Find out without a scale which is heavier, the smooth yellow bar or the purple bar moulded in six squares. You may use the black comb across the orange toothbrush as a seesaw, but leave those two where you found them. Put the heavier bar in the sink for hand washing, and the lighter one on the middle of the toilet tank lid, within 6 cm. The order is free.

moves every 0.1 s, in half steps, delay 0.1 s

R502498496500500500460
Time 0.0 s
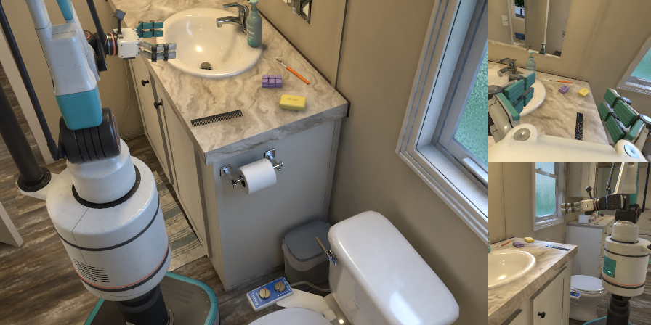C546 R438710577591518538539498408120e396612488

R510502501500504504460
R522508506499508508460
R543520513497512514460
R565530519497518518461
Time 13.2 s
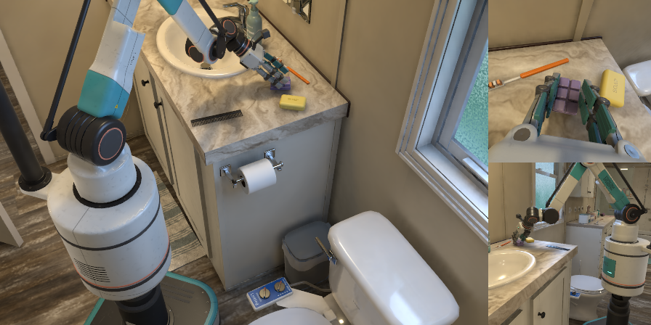C546 R522765602572569496494500400044e436640539

R498498498500500504500
hold
hold
hold
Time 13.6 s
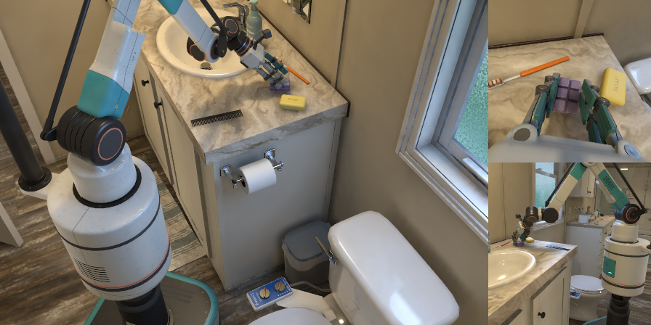C546 R522765602571571496494500400044e436639539

R498498498500500500518
hold
hold
hold
hold
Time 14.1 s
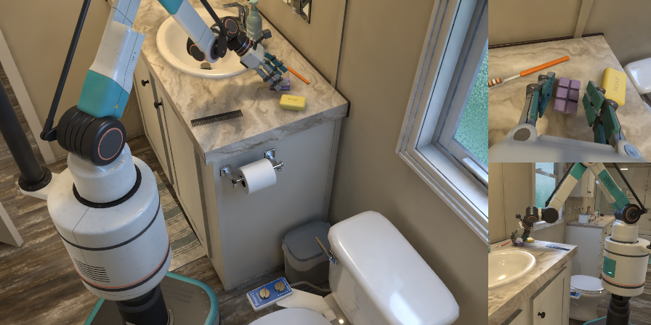C546 R522765602571571496494500400062e436639539

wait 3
R500476496500500500511
R503454488
R509442467502506500500
R516440443502510500500
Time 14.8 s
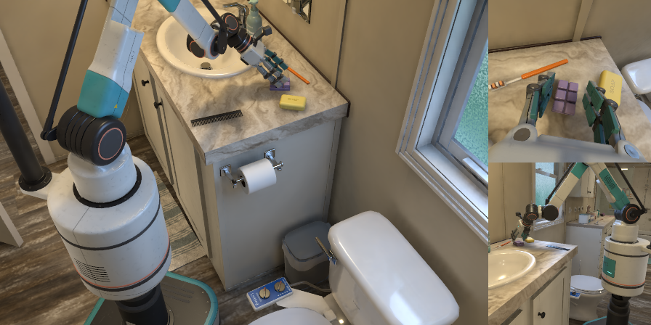C546 R522761601571571496494500400062e435636536

R524454422500514500500
R527474412500516502500
R526498418500516502500
R521514431500512500500
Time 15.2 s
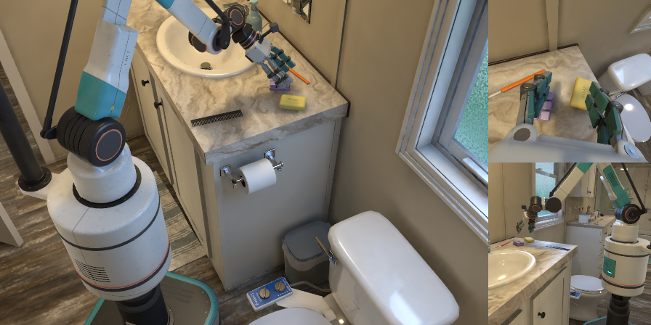C546 R528751584568572489483501401073e434629524

R513524457500508500500
R504524476500506500500
R501514490
hold
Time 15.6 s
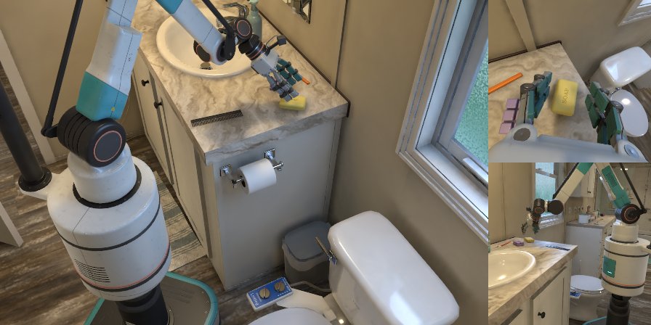C546 R531757575568572485477501403073e437631525

hold
hold
R500512500
R502528502498500500500
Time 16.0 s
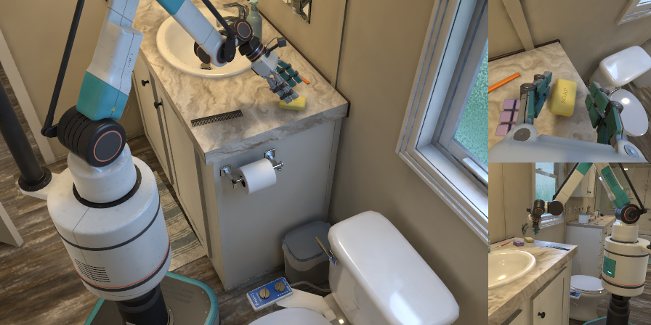C546 R531758575568572485477501403073e438631526

R502534502
R500530500
R500522498
R500514498
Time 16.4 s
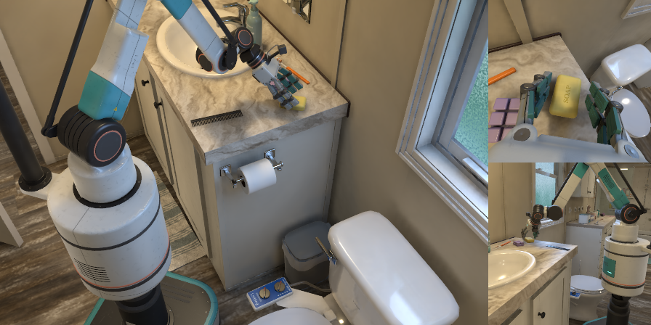C546 R532765576568572484477500403073e442636530

hold
hold
hold
R498498498500500498475
hold
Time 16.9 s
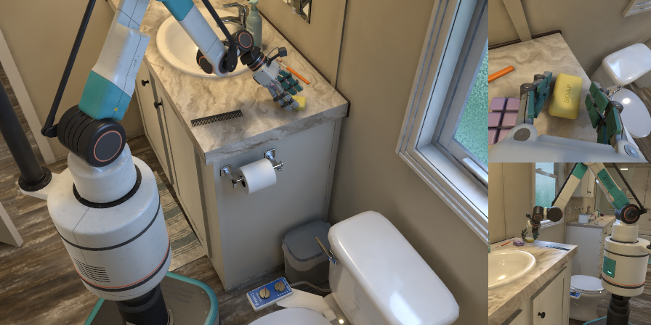C546 R532766576568572484477500403073e442637531

hold
R498496500
hold
hold
R498492502498500498500
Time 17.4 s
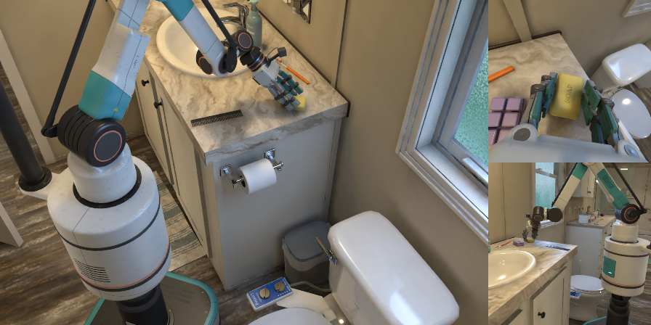C546 R532766576568571484477500403054e442637531

R497486508497500492490
R495472520497498484500
R491456535496494478500
R490444547496492476500
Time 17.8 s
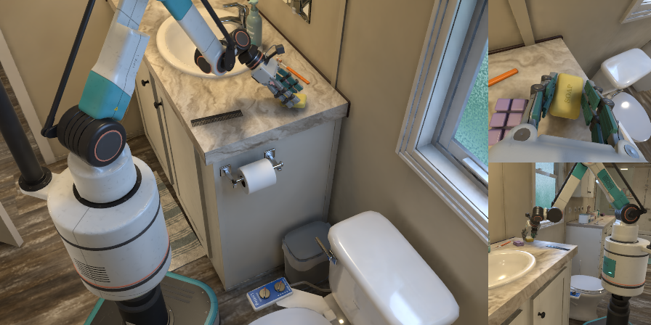C546 R531762579574565483478500402054e439637533

R490438555496490474500
R489436559496490472500
R488440559496488472500
R490450555498486476500
